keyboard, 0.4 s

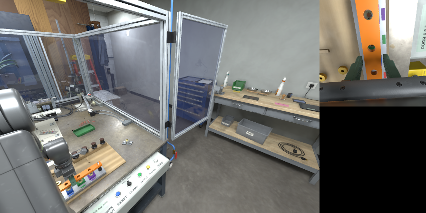R -463 622 413, 0 100 0, 74 0 -67, 43. Base. Camera 707, 0 42 91, 100 0 0

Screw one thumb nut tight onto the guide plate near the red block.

> a48 r16 w8 e8
